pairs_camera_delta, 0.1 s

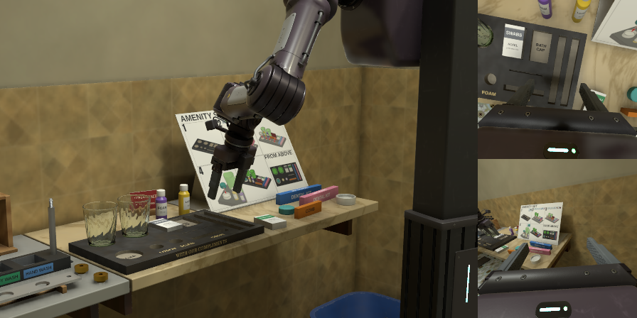R 591 -117 1989, -95 1 30, 30 -14 94, 110. L -34 79 1668, -24 90 35, 63 -13 76, 85. Base. Camera 1290, 0 -98 -18

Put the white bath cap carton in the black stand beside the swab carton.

R: position x=+0 y=+0 z=+0 | L: position x=+49 y=+12 z=+24 rotation rx=+0.2 ry=+6.0 rz=+0.7 | base forward=+0 left=+0 turn_left=+0.0
